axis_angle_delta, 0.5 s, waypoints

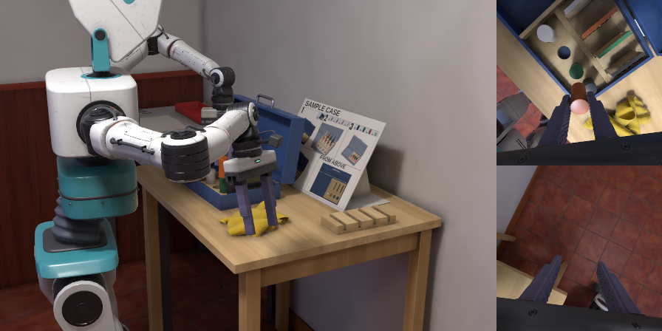R 383 -345 148, 11 -22 -97, -89 -45 0, 64. L 437 179 141, -2 -8 -100, 95 -31 1, 30. Base. Camera -71 -1671 744, 29 91 -31, 95 -30 0

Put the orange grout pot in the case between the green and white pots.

right position: 0.0 0.0 0.0; rotation: 0.52 0.17 -0.84 0.4
left position: -0.2 7.4 -4.4; rotation: 0.97 -0.24 -0.01 2.3; gripper: 0.0
base: 0.0 0.0 0.0
